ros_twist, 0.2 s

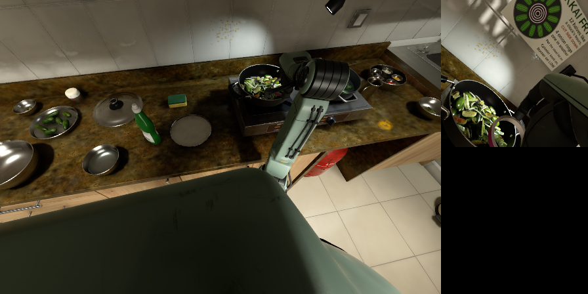R 374 494 1142, 24 33 -91, 20 91 37, 38, tips 19 16 149, 19 94 150, 8 53 80, -13 50 71. Base. Head 76 58. Camera 47 67 1526, 13 51 -85, 97 -24 0

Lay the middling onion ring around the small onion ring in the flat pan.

twist: {linear: {x: 0.000, y: 0.000, z: 0.000}, angular: {x: 0.00, y: 0.00, z: 0.00}}
gripper: {position: 0.024}
thumb: {thumb_x: 0.000, thumb_y: 0.000, thumb_z: 0.000}
index: {index_x: 0.000, index_y: 0.000, index_z: 0.000}
middle: {middle_x: 0.000, middle_y: 0.000, middle_z: 0.000}
ring: {ring_x: 0.000, ring_y: 0.000, ring_z: 0.000}
cmd_vel: {linear: {x: 0.203, y: 0.000}, angular: {z: 0.02}}
head: {pan: 0.00, tilt: 0.00}
